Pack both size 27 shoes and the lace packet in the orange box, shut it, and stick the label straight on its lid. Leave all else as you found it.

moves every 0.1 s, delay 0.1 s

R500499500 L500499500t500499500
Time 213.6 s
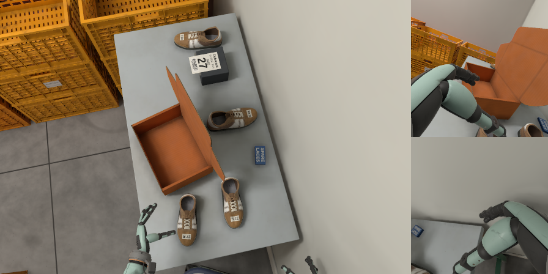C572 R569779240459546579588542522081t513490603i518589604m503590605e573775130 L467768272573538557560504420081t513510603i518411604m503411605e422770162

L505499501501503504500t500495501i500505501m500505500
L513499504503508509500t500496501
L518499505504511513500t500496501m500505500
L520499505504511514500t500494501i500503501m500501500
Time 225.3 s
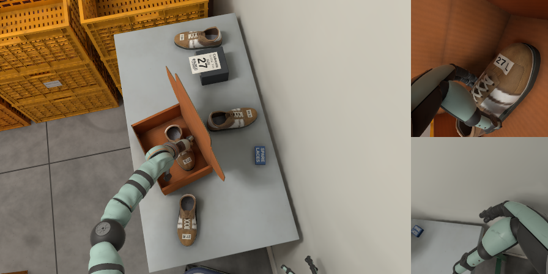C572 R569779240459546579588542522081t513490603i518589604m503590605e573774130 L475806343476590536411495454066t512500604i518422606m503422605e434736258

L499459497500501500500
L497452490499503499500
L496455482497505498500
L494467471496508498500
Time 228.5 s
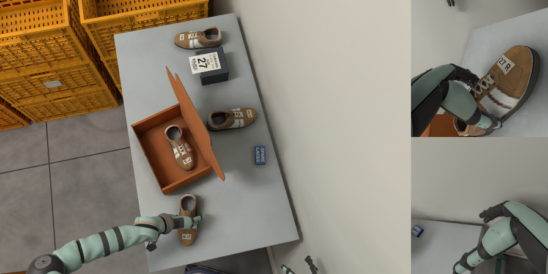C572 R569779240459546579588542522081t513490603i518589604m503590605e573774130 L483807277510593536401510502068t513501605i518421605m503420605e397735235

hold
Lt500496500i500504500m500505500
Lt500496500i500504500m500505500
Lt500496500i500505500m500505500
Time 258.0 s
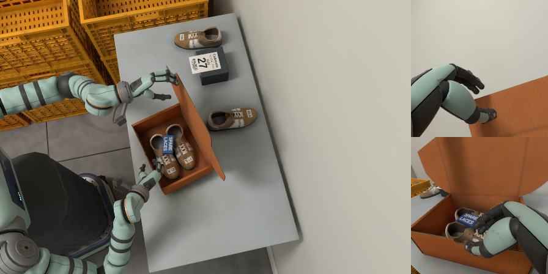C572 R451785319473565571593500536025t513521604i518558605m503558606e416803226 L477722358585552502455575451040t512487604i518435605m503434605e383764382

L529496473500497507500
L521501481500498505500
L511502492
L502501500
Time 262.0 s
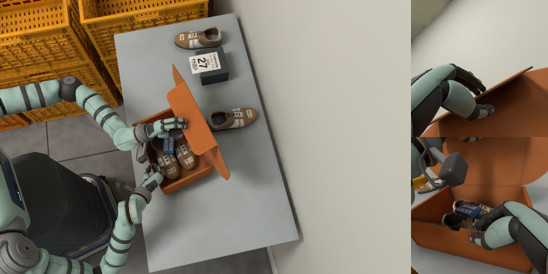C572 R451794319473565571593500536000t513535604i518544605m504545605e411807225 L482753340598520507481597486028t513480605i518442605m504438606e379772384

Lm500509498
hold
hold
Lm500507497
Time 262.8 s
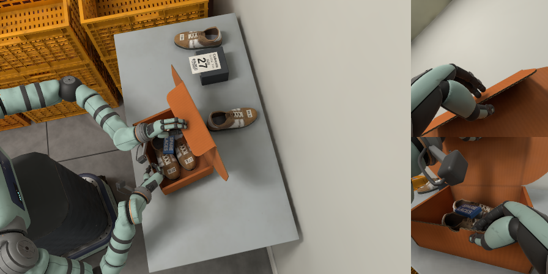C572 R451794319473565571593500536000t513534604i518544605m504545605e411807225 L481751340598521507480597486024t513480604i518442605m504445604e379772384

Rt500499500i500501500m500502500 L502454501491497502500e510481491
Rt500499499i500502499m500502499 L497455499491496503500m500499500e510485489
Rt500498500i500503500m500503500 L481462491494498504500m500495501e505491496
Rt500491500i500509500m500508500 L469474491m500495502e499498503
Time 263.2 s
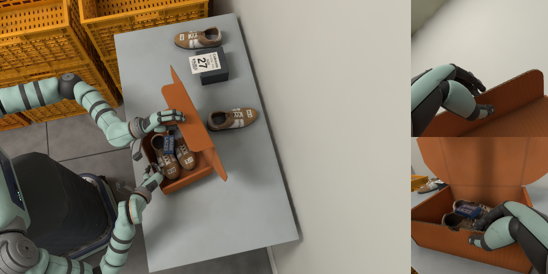C572 R452794319473565571593500536002t513532604i518546605m504547605e411807225 L481734339597524508479595476022t513480604i518442605m504448603e383764382

Rt500489500i500510500m500510500 L466487498500500501500e494506509
R499495500m499508500 L473490512497501502500m500498501e491505514
R499490500i499504500 L484483527490502506500e491497519
R499483501i499502501e509494505 L493478537486503509500
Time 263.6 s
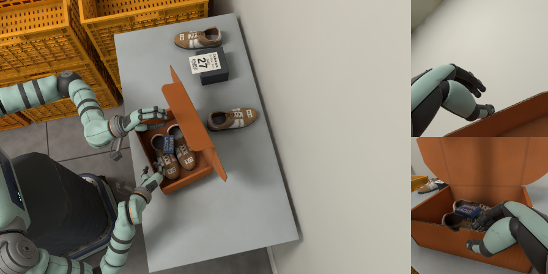C572 R451793319473565571593500536021t513523604i518556605m504557605e411807225 L468727339596528506475593472025t513480604i518442605m504443605e381765386

R499478501e512492505 L496480540486504510500
R508473498500501501500e518486503 L497485541485504509500
R524472493501502503500 L499491540484504509500
R536472489501503504500 L502498540484504509500
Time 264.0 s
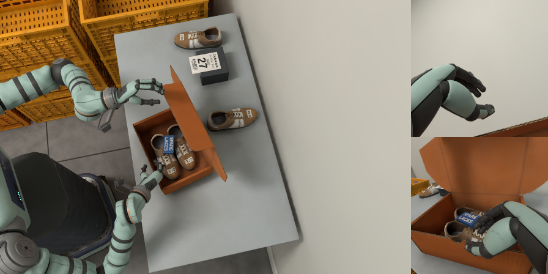C572 R453784318473565571594501535025t513521604i517558606m503558606e417802226 L466719355591541493460580455025t513480604i518442605m504442605e376761395

R539471487502504504500 L505504540485504508500
R537471484503504504500 L505509539485503508500
R536471481504504503500e514482501 L505512539484503508500
R534471477506504502500e510485501 L505514538484504508500
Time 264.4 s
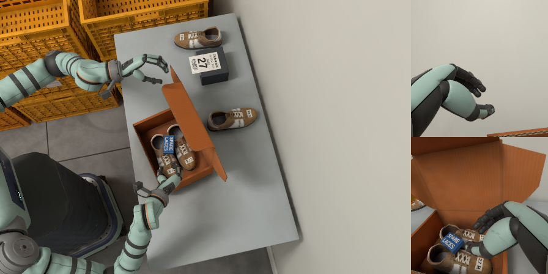C572 R470772313472561574595506531025t513521604i517558606m503558606e426792226 L468722372584549477448561441025t513480604i518442605m504442605e370760403

R532472475507503501500e508486498 L504517537484504507500
R532473474507503501500e508487499 L503519536484504507500
R533475474508504501500e509488502 L502521534484504507500
R536478477508504500500e509487506 L500521532484504507500
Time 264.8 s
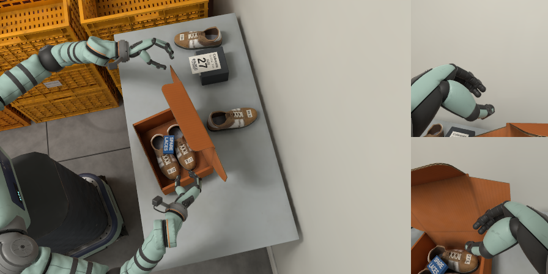C572 R485760303474552581596506527025t513521604i517558606m503558606e430785225 L470730388576550459438539432025t513480604i518442605m504442605e364761408

R540481481507504499500e511484512 L497523530484505507500
R543483486506505499500e513481518 L493524527484505507500
R545487492506506500500 L489526523484505507500
R539491499505505500500 L489524515486505505500
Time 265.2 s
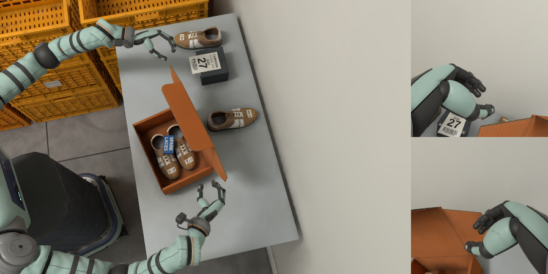C572 R504752294478543588597504522025t513521604i517558606m503558606e435777229 L469740400568545442430514430025t513480604i518442605m504442605e359762411

R525497507502504499500 L492521503489504504500
R513500508501504499500 L495515496493503503500
R504500504
L498499498
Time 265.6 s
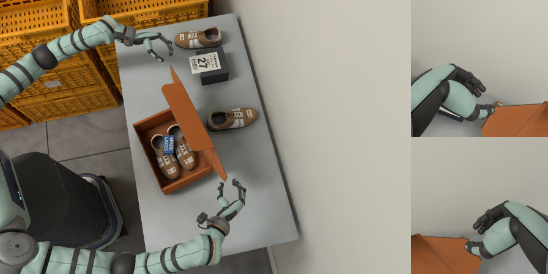C572 R517750296483538591599503517025t513521604i517558606m503558606e439771236 L466750403561538430425498433025t513480604i518442605m504442605e355767412

L498498499
hold
R496502509499497501500t500504501i500494500m500494500 L504502492499502501500t500495500i500504500m500505500
R492508525499493502500 L513509477498505502500
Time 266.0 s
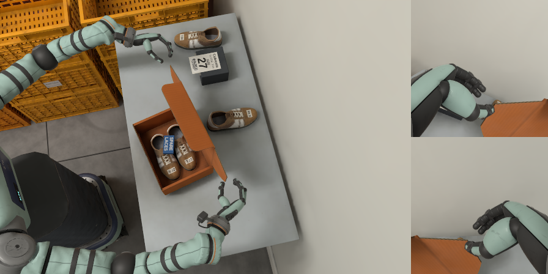C572 R517750296484538591599503516025t513521604i517558606m503558606e439771236 L465750403561538430425497434025t513480604i518442605m504442605e355767413

R490512531499493503500t500505500i500493499m500494499 L516512471499506502500t500495500i500504500m500506500
R489511527500495502500t500506500i500493500m500494500 L513510474500504501500t500496500i500504500m500506500
R490506518t500506500m500495500 L508506481500502500500t500496500i500504500m500506500
R492502510t500505500i500495500m500495500 L503503487500501500500t500496500i500504500m500506499
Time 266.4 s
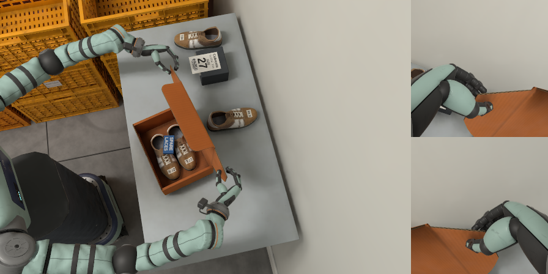C572 R513755307475538589597506525012t513526605i517550605m503551605e439772242 L472755393554538425421494439014t513474604i517447605m504449606e361768408

R494500505t500506500i500493500m500494500 L500500492500499500500t500496500i500504500m500506499
R496500503500502500500t500506500m500495500 L499499496500497500500t500496500i500504500m500505500
R497499502499505500500t500503500i500497500m500497500 L499500498500495500500t500495500i500504500m500499500
R497499501499508500500t501510496i499494497m500497498 L498499498500493500500t500501500i500505500
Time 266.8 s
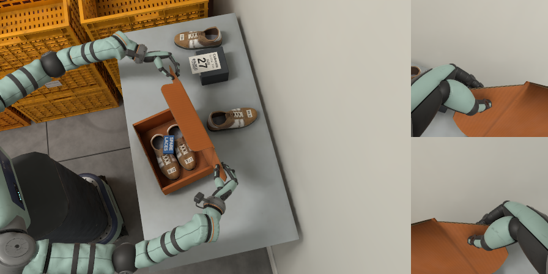C572 R511756310476538589597506524001t513531605i518544606m503545606e438775243 L473756389555539426422494438004t513470605i517451605m504455605e362769406

R496499500499510499500t502520491i499487494m501494496 L497499497501491500500i500505500
R495499499500511499500t503526486i499483491m501491494 L496499497501489501500t500498499i500502500m500501499
R493499498500512499500t503525487 L494499496501488500500t501487496i500505497m500505498
R489498497500514499500t503525487i497483491m500489494 L491498494501486499500t502478491i499511494m500508497
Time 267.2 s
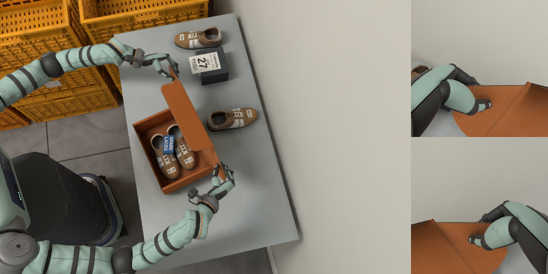C572 R510756310489539591599505510000t513534604i519543605m504545605e436779240 L473757388564540435431494428003t513470605i518456606m504453605e361771407

R486499497500516498500e490519498 L488498491501484498500t503474488i499515492m500510496
R483499498500517497500t504525488 L486498489502483498500m501511494
R480499499501518497500 L486499486502482498500
R478499501501518497500 L487499483501482497500t505477489i500515492e509515482
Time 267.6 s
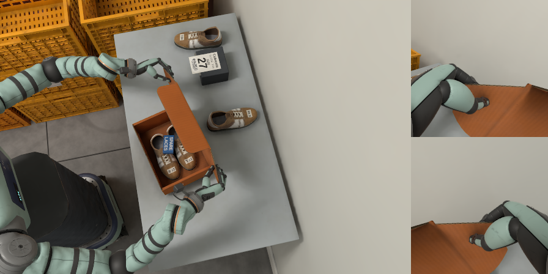C572 R506756309511539591599502487000t512534604i517543605m503546605e432787238 L468756386579539453449498414000t511465604i516456605m503453606e360777405

R478500504501518497500 L489499480501482497500
R478500508502518498500 L491499478501482497500
R478500510502517498500 L494500477501483497500e520520459
R480501511502516497500t504523488i498480490 L497501477501484497500e519521453
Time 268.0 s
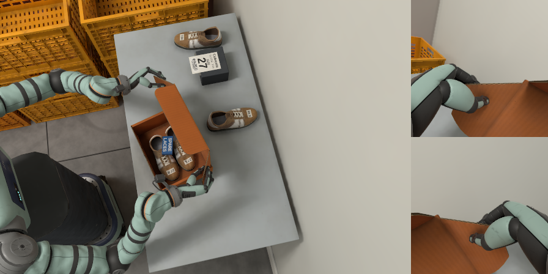C572 R498756309538536585591499459000t513535604i517544605m503545605e426796243 L464757380591536478475501403000t513464603i519455605m505453605e364784395

R483501512502515497500 L498501478500485497500e516516454
R485501513501513498500t502525487m501493496 L500500479500487497500e513509460
R486501514501510499500 L502501481501490498500
R489501514501507498500 L503501483501492498500
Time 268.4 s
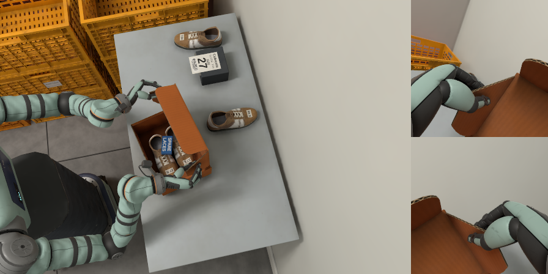C572 R492757312558532575579497439000t515533604i518544606m504543604e420801254 L463757372595532500499502400000t514466604i519455605m505455604e371792376

R492501513501504498500 L503500486500495498500
hold
Rt500524488i497479490m499490496
hold
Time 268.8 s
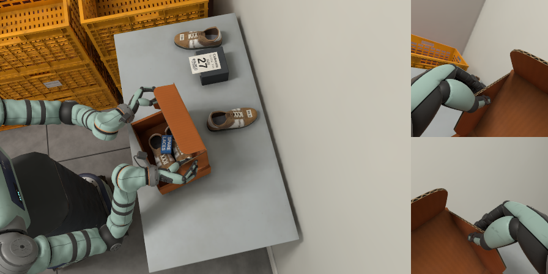C572 R489757315567529569573496431000t516534604i519546606m505545604e417802260 L463757369595529511510503401000t515465604i519453605m505454604e373792369

hold
hold
R483507501501498500500t499520490i498480490m501492496 L487507489500504500500t501481491i497515493m499509497
R469514496501498499500t499518492i498481492m501492497e481519490 L473514485501505499500t500483492i498514494m499508497e480522503
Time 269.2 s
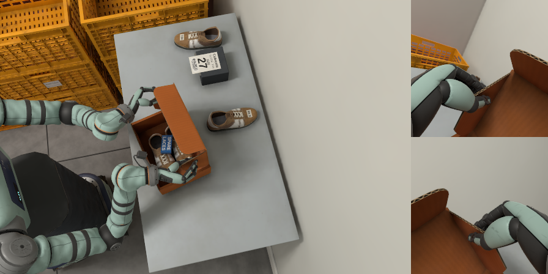C572 R489757315567529568572496431000t515535604i518546606m503545605e417802260 L463757369595529511511503401000t515465604i519453605m505454604e373792369

R469518494t499517493i498482492e481519483 L471518487t501484493i500513495e478522506
R478519493499495501500t500512496i499487495m501494498 L478520491500505501500t502486494
R487518494t500505499i500495499m500498499 L487518494499506502500i498513495
R492514496499495502500t501500500i499500500m500501500 L492514496499505502500t500487494i497512495
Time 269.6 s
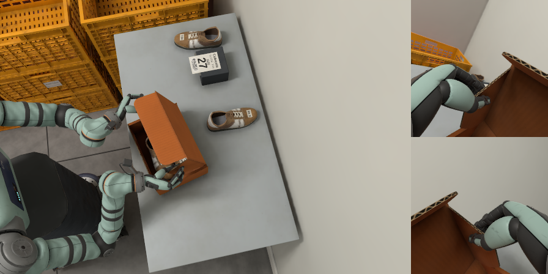C572 R478763310567527569573495432000t513534604i518546606m503545606e409810254 L451764365596527509508505400000t515465604i520453605m504454605e365801370

R495511498t501499499i500501499m500501499 L495510498500504502500t500487495
R497507499t501498499i499501499m500501498 L497508498i498511496m500507497
R497505499t500498499i500504500m500502499 L497506498i499511495m500506497
R497504499t500495500i500508499m500506500 L498505498
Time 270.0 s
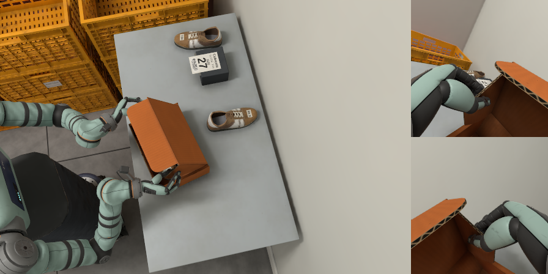C572 R475768308564527572575496434003t514532604i517547607m503547605e406813249 L448768364596527505504505400000t514466604i517454605m504455605e360805372

R498502500t499489500i500514497m500511500 L499504499
R499501500t499484501i500518496m500514500 L499504499i500511496
R498501500t499482500i500517498m501515500 L499504499
R497500499t500481500i500516500m501517500 L499503499
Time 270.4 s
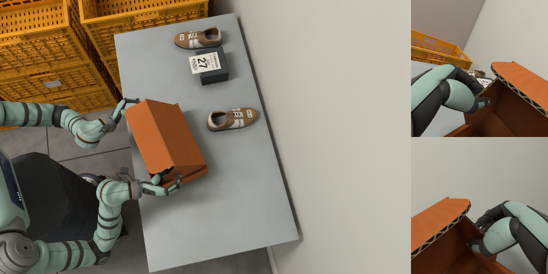C572 R474770308563528572576496435024t513522604i517560605m503557605e404813248 L447769364596527505504505400000t514466604i518455604m503455605e359806372

R493497497t500481500i500514501m501518500
R487494494499499500500t500482500i500516501m500519500
R478490488499496502500t500487500i500509501m500514500e495503497
R474487480498492505500i500506499e495503496 Lt499485494
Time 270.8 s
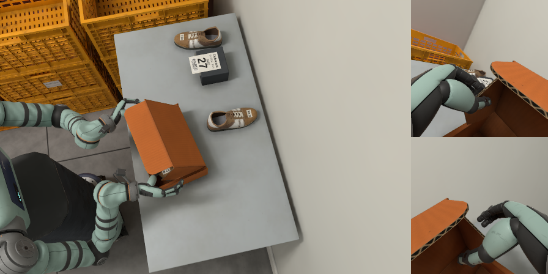C572 R471769306563529572576496435069t513498605i517581606m504579605e403814248 L447770364596527505504505400000t514467604i519455605m503456604e358806372

R490490466497489509500e502499490
R509492458496486510500e513493482
R517485473495484505500i500501500e525485483
R518477495494484500500e532478489
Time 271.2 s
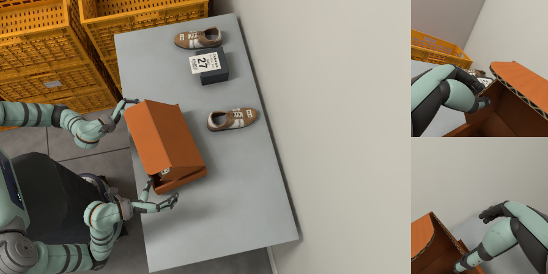C572 R467766293547538580586503448081t513492604i517586605m503587605e404814243 L446770364596527505504504400000t514467604i519455605m503456604e359806372

R518473507494483498500
R517472510494483498500
R515473512494483499500
R514474515494483500500
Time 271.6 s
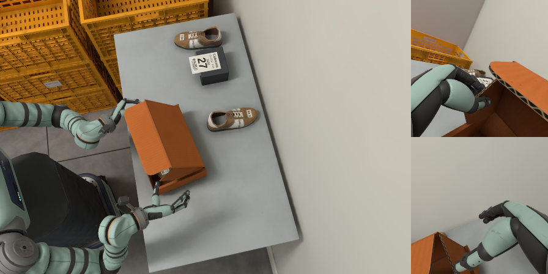C572 R475756294526546585596498472081t513492604i517587605m503587605e418803239 L447770364596527505504504400000t514467604i519455605m503456604e358806372

R511475520493484502500
R506477526493485504500
R500481532492486507500
R495486538491487508500e520465520
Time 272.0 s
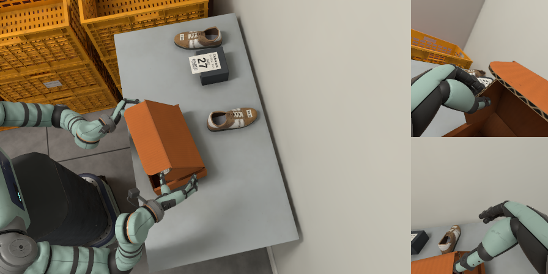C572 R479746302503555584600500497081t513492604i517587605m503587605e431788240 L447770364596527505504504400000t514467604i519455605m503456604e358806372

R491491542491488510500e516468525
R488495544491489511500e513469528
R487498545490489511500e509471530
R485501547490489511500e505473533
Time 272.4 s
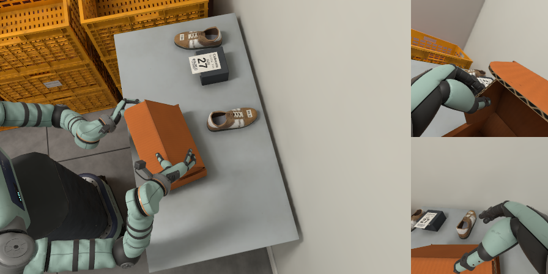C572 R476742319479564574598515514081t513492604i517587605m503587605e439773250 L447770364596527505504504400000t514467604i519455605m503456604e359806372

R484504548490489510500e501475536
R484507548490488509500e498478538
R484511548490488509500e494479540 Lt498485494
R484514546491488508500e491481540
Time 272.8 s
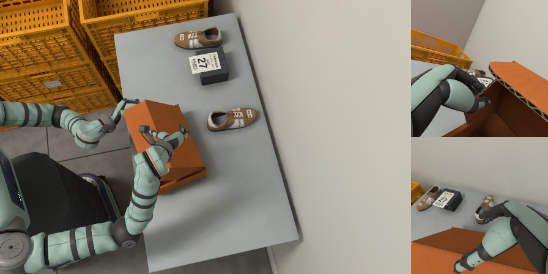C572 R469744338457569558590533528081t513492604i517587605m503587605e440761264 L447770364596527505504504400000t514467604i519455605m503456604e359806372

R485517538493489506500
R486520527495492504500
R491513514497496502500
R496504504 L501501498
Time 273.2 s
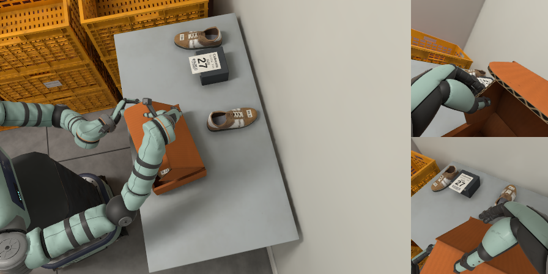C572 R463751354442570541581545538081t513492604i517587605m503587605e436756278 L447770364596527505504504400000t514467604i519455605m503456604e359806371

hold
R498499500500500500500
hold
R498499499 Lt499488496i498508497m501503499
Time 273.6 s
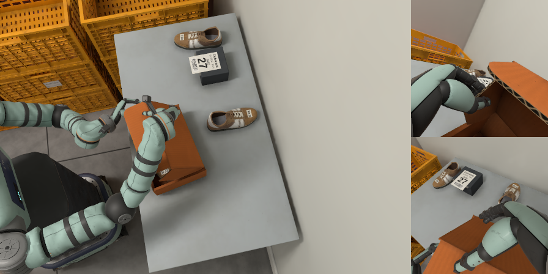C572 R462752355441570540580546538081t513492604i517587605m503587605e436756279 L447770364596527505504504400000t514467604i519455605m503456604e359806371

R497502498499501502500 Lt499496499i499503499m500501500
R495504498498502504500 Lt500501500i500499500m500499500
R493505498498502504500 Lt500501500i501499500
R492505497498502504500 Lt500502500i501498500m500498500
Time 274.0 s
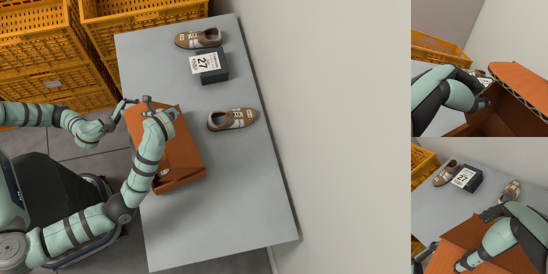C572 R461754355439569540579549536081t513492604i517587605m503587605e436756278 L447770364596527505504504400001t514468605i519454605m503455605e359806371

R493505497498503504500 Lt500502500i500498500m500497500
R493505497499502504500 Lt500505500i500495500m500493500
R494503498 L499499499500500500500t499511500i500487500m500488500
R497501499500501500500 L498498499t499515500i499483500m500484501
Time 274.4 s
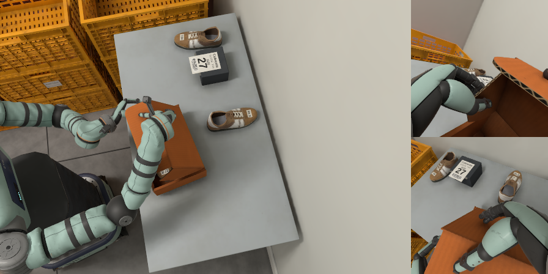C572 R458756354436566540577555532081t513491604i517587605m503587605e436758277 L447771364596528504503504400007t514471605i519451605m503451605e359806372

R498500499 L493497498500503500500t499518500i498482500m500482501
R497500499500500499500 L486494496500506500500t500519500i499483500m500483500e493502509
L475490494499508503500t500519500i499483500m500482500e490505505
R497500499500500499500t499502500 L467488496497510506500t500515500i500487500m500486500e488508499
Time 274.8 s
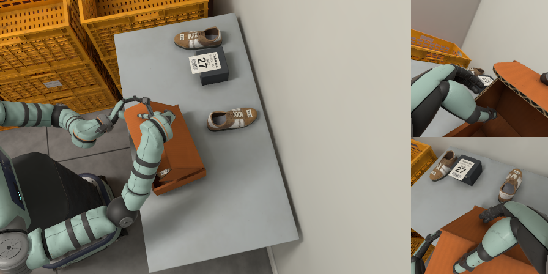C572 R457757354437566541578554532081t513491604i517587605m504588605e436760276 L444770363596528500498504400047t513490605i518430605m503431606e357807373

R497500499501500498500m499499500 L468490515496512508500e485507508
L474496535495513509500e480504522
R498500500 L483507533497515505500e469502534
R497500499500500499500t499503501 L491516521499516500500e459500541
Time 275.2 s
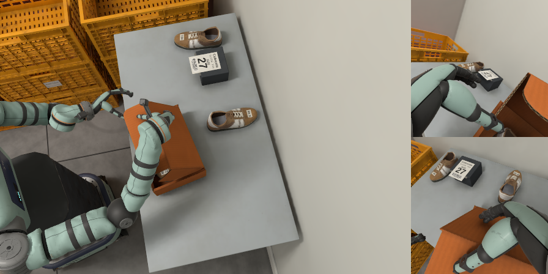C572 R457757354438567541579553533081t513491603i517587605m504588605e436761276 L431767368590538481481497402075t513505605i518417605m503417606e350810377

R495502498501500496500 L494517514499516499500e458495541
R493503497502500494500t499503500m499499501 L496512512499516500500
R491504496503500494500t499504500 L497502512498516502500
R492505496503500494500 L499492512497516505500
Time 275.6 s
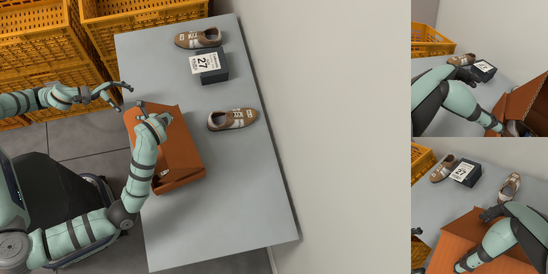C572 R455758353442569542581548533081t513492603i517587605m503588605e436764274 L428774375583538459458495410075t513505605i518417605m503417606e333808393

R493505497503500494500t500505501e495516499 L502482507496514508500
R493504497502500495500m500498500 L504475500496511511500
R494504497502499496500 L506473489498508514500
R495504497502499496500t500503500m500497500 L508474478500505516500
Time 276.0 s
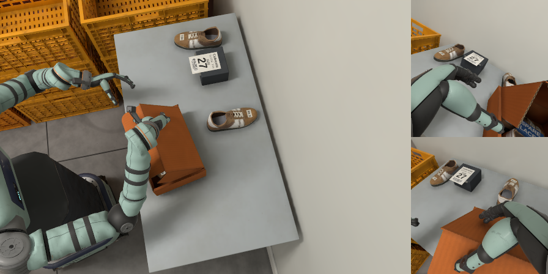C572 R453761352448573545585539535081t513493603i517587605m503588605e434770272 L428768378568543441441484421075t513505605i518417605m503417606e334796406

R496502497501500497500 L509478470501501516500
L510485466502498515500
L510495471503497512500
R499499499 L509502480503497508500
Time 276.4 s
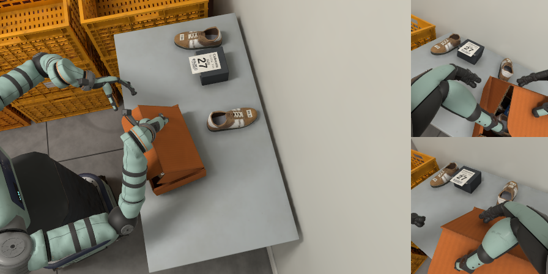C572 R452762352452574546587534536080t513494603i517587605m504588605e434773271 L432760366554558440444471422075t513505605i518417605m503417606e352776411

Rm499497501 L505502490501499504500
L501500497500500502500
L499499499
Rm499497500
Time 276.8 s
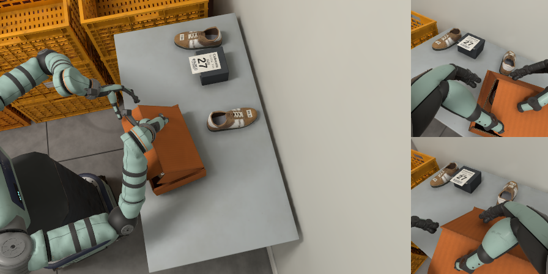C572 R452762352451574546587534536080t513494603i517587605m504588605e434773271 L435761361551564442449468420075t513505605i518417605m503417606e358770409

hold
Rm499496500
Rt499502501 L500498498
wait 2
Rt499503500
hold
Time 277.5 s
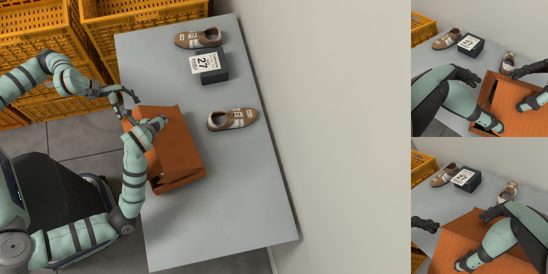C572 R452762352451574546587535536081t513494603i517587605m504587605e434773271 L435761361551564442449468420075t513505605i518417605m503417606e358770409

hold
hold
hold
hold
Rm499496501
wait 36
R499499499499500502500m499497500 L503509498502500495500
R499500499499499504500 L508520499503501490500
R498500499 L511520501504501489500
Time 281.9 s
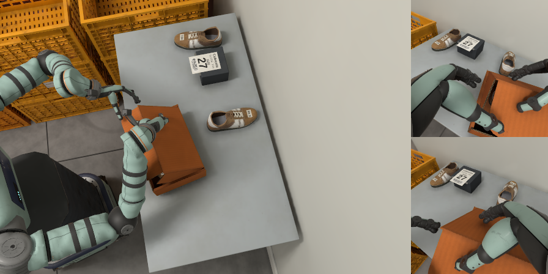C572 R452762352451574546586535536080t513495603i517587605m503587605e434772271 L436763361553563443448471420075t513505605i518417605m503417606e358773408

R498500499500500500500t500500501 L512515504505500489500t500499500
R496501498501500498500t500497501 L513512504505500489500
R494503497501500496500t500496501 L512510503504500490500t501496500
R493506496502500494500 L508510501503499491500
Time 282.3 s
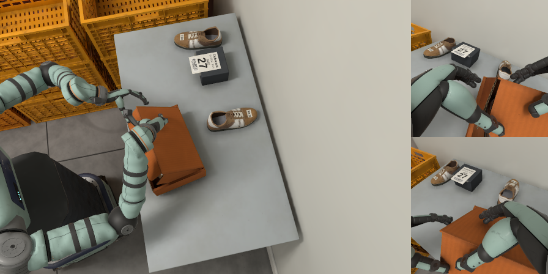C572 R451763351450573546586536536080t512495604i517587605m503586605e434773271 L442770363562558446443485419078t512508604i518417605m503417606e353785405

R492509496503500493500m499498501 L503510499503499492500t502494501
R490511496504500492500 L500511498502499494500t502494501
R489511496504500491500 L498511497501500496500t502494501
R493508497 L498507498501500498500t503494502
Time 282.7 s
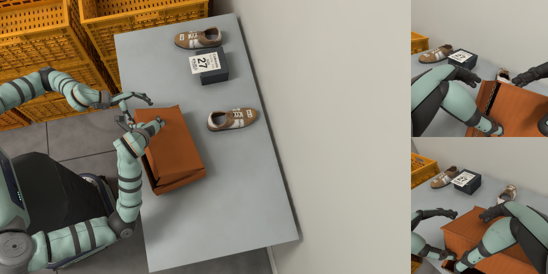C572 R448766350459577550590524537081t512492604i517587605m504588605e431780268 L444775363568552449442495418077t511507603i518417605m503417606e349791403

R497504499500499499500m498495501e495507502 Lt504494502
hold
R499500500500500501500 Lt504494501
Rm498494501
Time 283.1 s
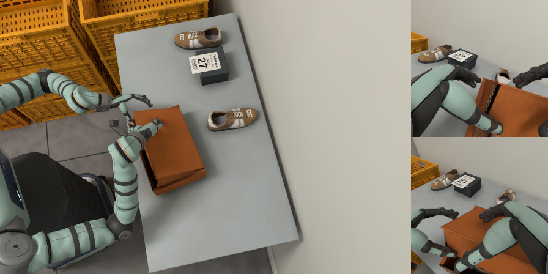C572 R447768349463578551591518538081t513492604i517587605m504589605e429784268 L443778363569552449442497419075t511505604i518417605m503417606e347793402

R498500500 Lt505495501
R497501500500500500500 L500499499
R494507498501500497500m499493501 L499506498500500498500
R491513497502501495500 L497513497501501497500
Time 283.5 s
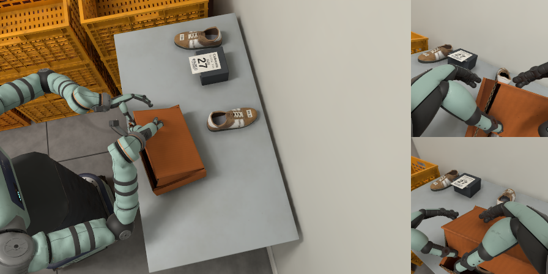C572 R447768349464578552591517538081t512492604i517587605m503589605e429784268 L443778363569552449442497419075t512504604i518417605m503417606e347793402

R490515497502501496500 L495515497
R491514497m498492501 L494515497500500499500t505496501
R492514498 L493511496
R493515498 L491506495t503498501i500502500m500502500
